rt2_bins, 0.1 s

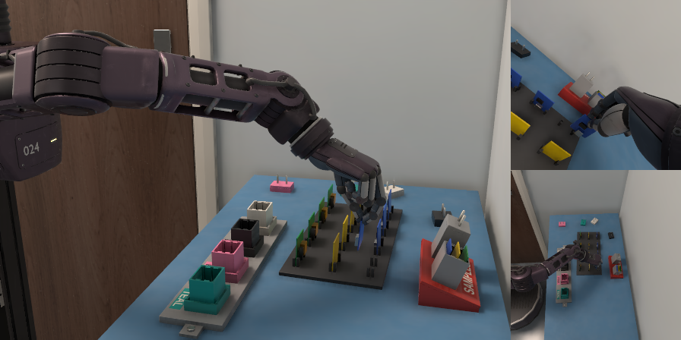R 692 -70 98, 15 -1 -99, 99 -3 15, 0, tips 13 37 104, 20 44 105, 5 45 105, -8 34 50, -18 34 45. Base. Camera 772 -839 400, -28 91 -29, 96 29 -2

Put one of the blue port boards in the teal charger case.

0 114 116 134 127 126 128 255 128 128 128 128 128 128 128 128 128 128 128 128 128 128 128 128 128 128
